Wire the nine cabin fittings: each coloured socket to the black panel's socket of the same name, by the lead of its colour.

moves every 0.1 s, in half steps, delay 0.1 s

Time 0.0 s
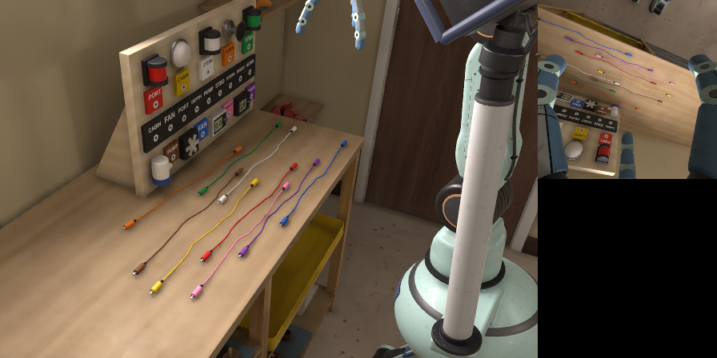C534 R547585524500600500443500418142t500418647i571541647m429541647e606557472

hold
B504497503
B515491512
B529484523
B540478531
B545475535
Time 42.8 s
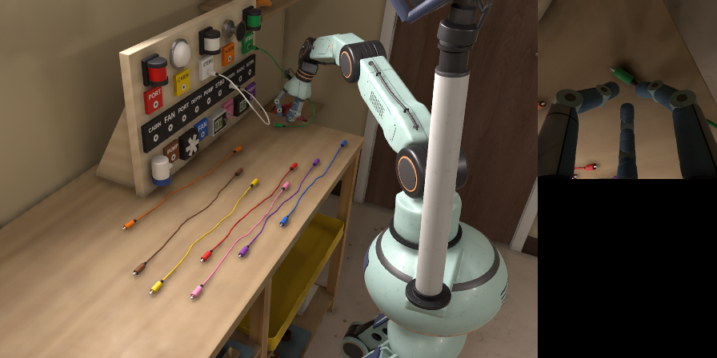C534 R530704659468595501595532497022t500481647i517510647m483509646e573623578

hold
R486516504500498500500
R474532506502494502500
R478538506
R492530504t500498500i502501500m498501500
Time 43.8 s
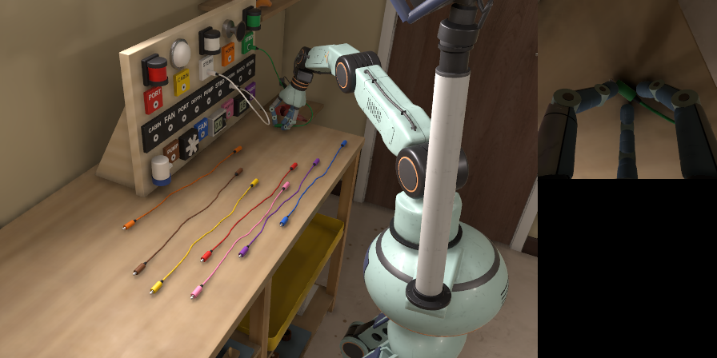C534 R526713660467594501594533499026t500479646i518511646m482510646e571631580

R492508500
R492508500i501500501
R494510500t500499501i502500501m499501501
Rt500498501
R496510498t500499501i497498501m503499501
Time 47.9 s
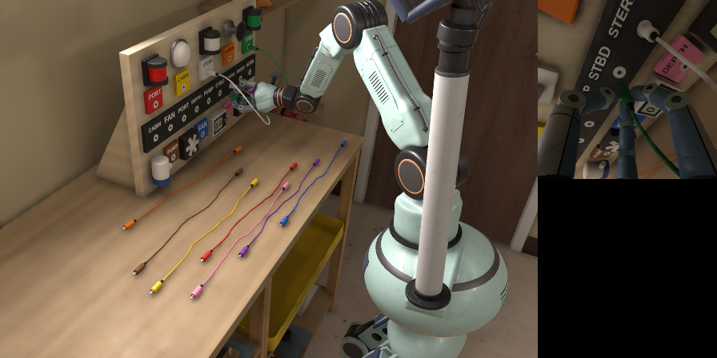C534 R487675629413524543522597490008t500486645i510506644m491505643e563591554

R500500500i472483477m527486479
Rt500524485i471483476m527485478
Rt500525484i471482475m528485477
Ri470482474m529485476
R498500502t500526483i469481473m529484475
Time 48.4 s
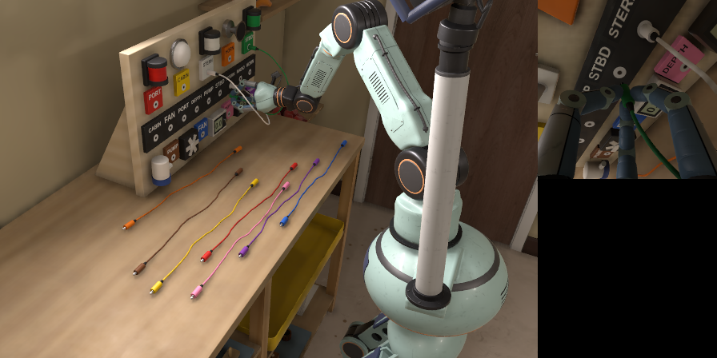C534 R487675629413524543522597490008t500486645i510506644m491504643e563591554

R492500506498498496500t500527482i469481472m530484474
R484500508496496492500i468481471m531484473
R482498510496496492500t500528481i467480470m531483472
R484498512496498492500t500528480i467480468m532483471
R484500510
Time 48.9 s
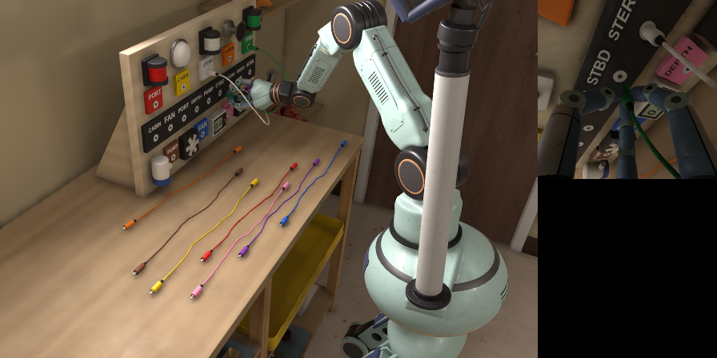C534 R484675631413529540527596488007t500486645i509506644m491504643e562591554

R484500508t500530479i466479467m533482469
R486500508i465478466m533482468
R486500508
R484500508
R482500508
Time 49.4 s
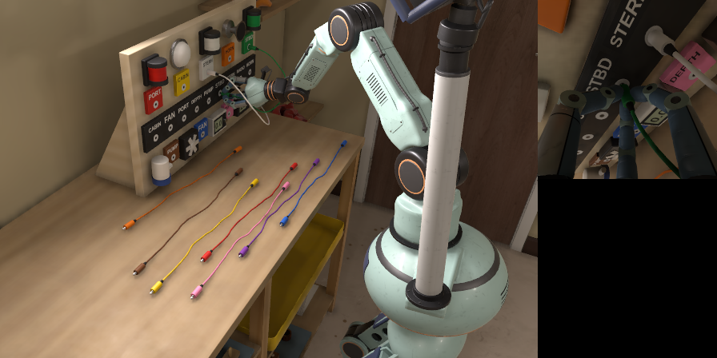C534 R480675633414531540528595487007t500486645i509507644m491504643e561592555

R478502510
R476502510
hold
hold
hold
hold
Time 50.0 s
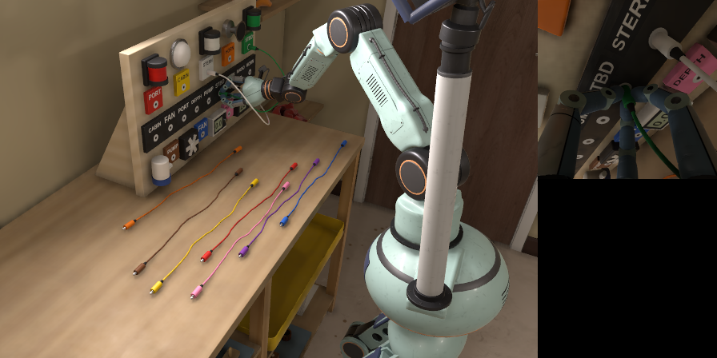C534 R478675633414531540528595487007t500487644i509507644m491505642e560594555

R492502504
R498502500t500523486i472482477m526485479
R498502500t500508496i489493494m510494494
Rt500499500i500501500m500501500
Rt500497500i502502500m498502500
Rt500496500i503502500m497502500
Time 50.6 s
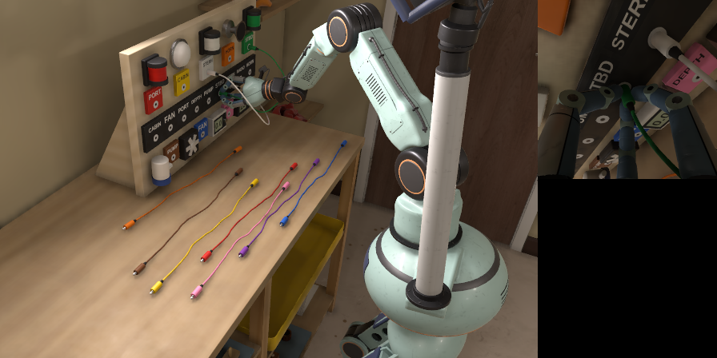C534 R478675633414531540528595487011t500485645i511508645m490506643e560593555

Rt500489501i511505501m489506502
Rt500487501i512505501m489507502
Rt500485502i509503501m491505502
Rt500487503m496503502
Rt500488503m498501501
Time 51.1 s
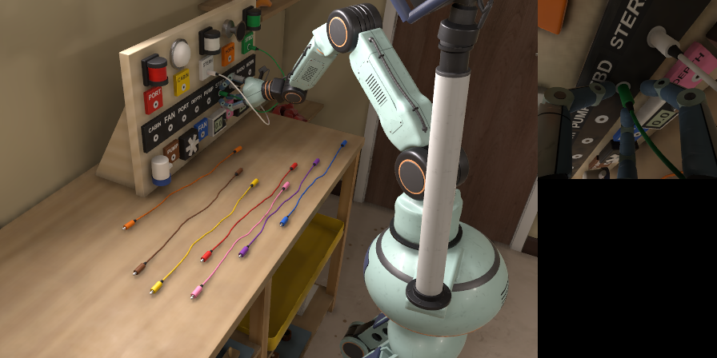C534 R478675633414531540528595487035t500475644i522513646m478512645e560593555

Rt500489504
Rt500489504
Rt500488504
hold
Rt500488504
hold
Rt500488504
Rt500487504
hold
R498496500
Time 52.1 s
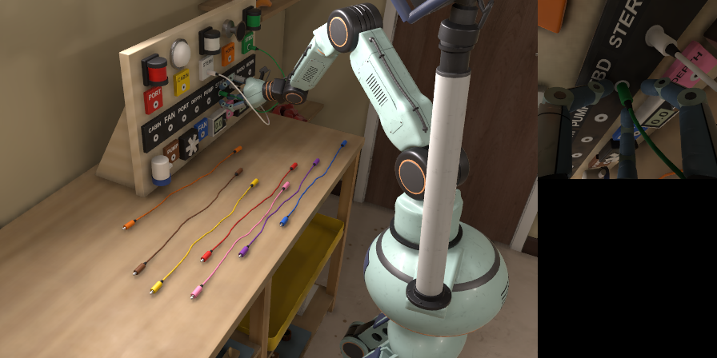C534 R479675633414531540528595487037t500473646i523513646m477513646e560593555

R522496488
R554498475t500488503
R589500459t500503500
R609500449t500513498i497498501m503498501
R617498445t500516497
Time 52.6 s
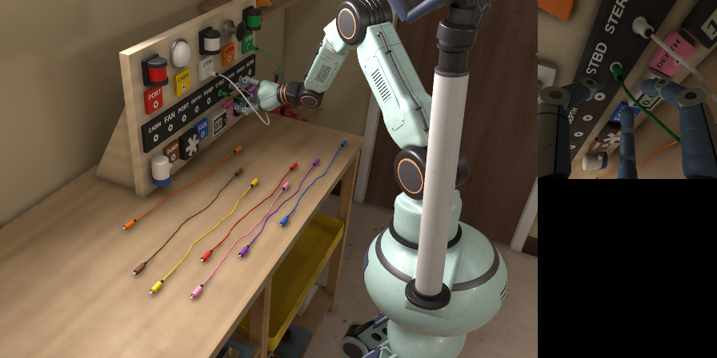C534 R493675626414531541528595487043t500464649i523513646m477513646e565588553

R619496444t500511498i496498500m504498500
R621486444t500508499i496497500m504498500
R617476441t500509497i489493495m511494495
R605460435498492496500t500502500i498499500m502499500
R583452425498486490500
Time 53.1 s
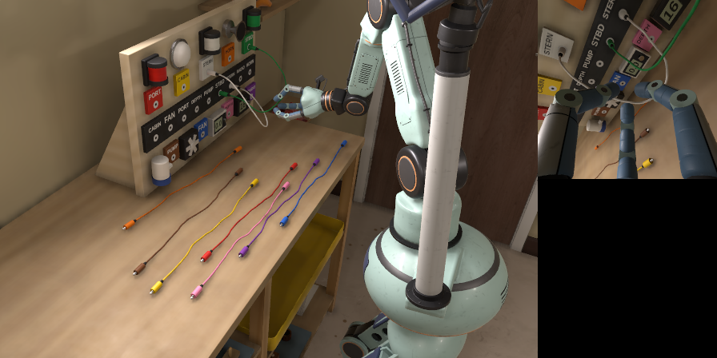C534 R524671610414531540528595487017t500482645i514508645m486508645e579576546

R547474401500474478500t500498501
R510506380500460468500
R480526378500452462500
R464532380501448460500
R456532381502446462500
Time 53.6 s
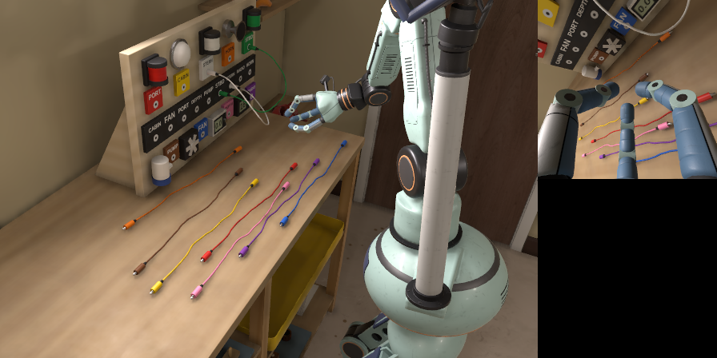C534 R529671581416553514553585500023t500481646i517510647m483510647e585565528

R451532383504446464500
R452534381504446466500
R452534381506446466500
R454534381508448468500
R456536377510448470500
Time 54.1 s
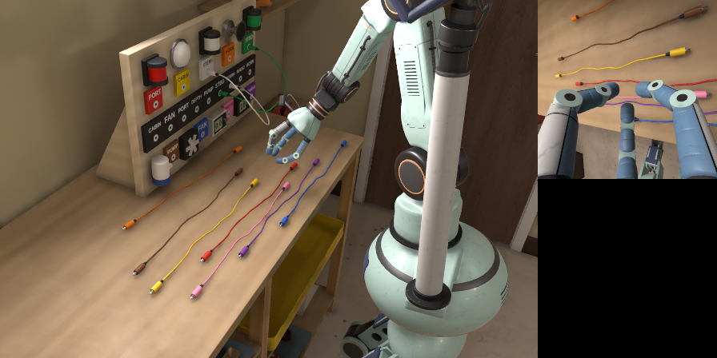C534 R516680549439577481569563534023t500481646i517510647m483510647e580562517

R458536379510450474500
R458538379510450476500
R462540377512450478500
R464540380512452482500
R467542390510458486500
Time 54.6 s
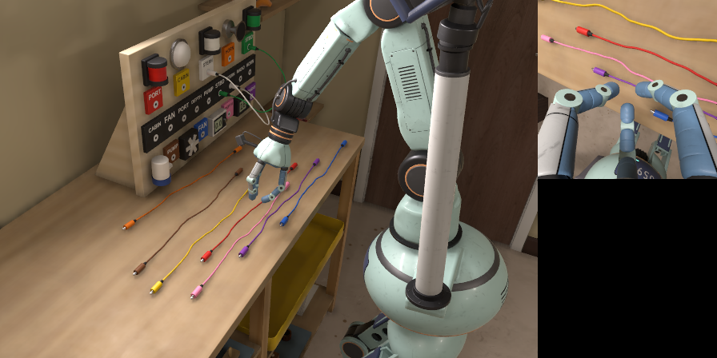C534 R506691516471591470557542571023t500481646i517510647m483510647e570564511

R473546408510466490500
R485550440506478494500
R494550468502488496500
R498532490
hold
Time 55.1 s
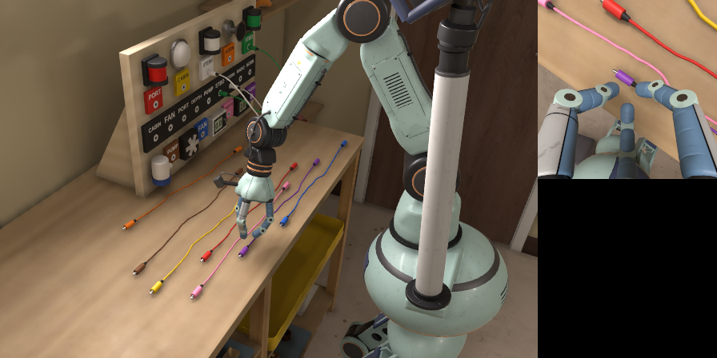C534 R501704498486595471542533585023t500481646i517510647m483510647e555570507

R500500500
hold
R500502498
R496516490500498500500
R494530482
